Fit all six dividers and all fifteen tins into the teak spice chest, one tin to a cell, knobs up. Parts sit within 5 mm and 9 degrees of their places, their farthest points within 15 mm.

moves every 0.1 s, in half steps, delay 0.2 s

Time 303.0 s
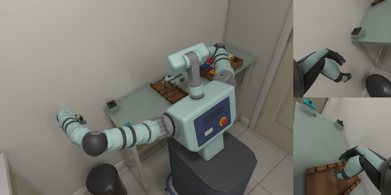C543 R508718500502600501403502522036t512515605i520564606m505563605e589679540 L384709428500600500521500402035t513485604i520437605m505436605e438649355

R423500426498476502500
R423498426498474502500
R423498426500474502500
R423498428499476504500e406522462
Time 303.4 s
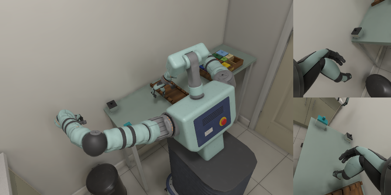C543 R490719483502600501400502503036t512515605i520564606m505563605e564681537 L384709428500600500521500402035t513485604i520437605m505436605e438649355

R423498428498476504500e413526457
R423498428498476502500e416522449
R423498428498476502500
R423498428498476504500
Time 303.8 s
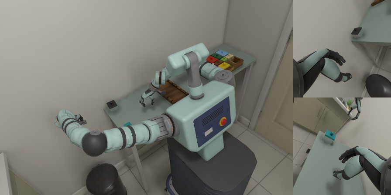C543 R473719466502600501401502484036t512515605i520564606m505563605e543684526 L384709428500600500521500402035t513485604i520437605m505436605e438649355

R425500428498476504500
R428500432498478504500
R431500439498480504500
R442502448499482504500
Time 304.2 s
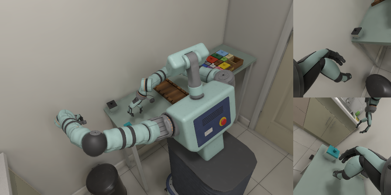C543 R456720450502600500406502467036t512515605i520564606m505563605e527686511 L384709428500600500521500402035t513485604i520437605m505436605e438649355

R456504462499486504500
R476506481
R492506497
R502502502498500502500
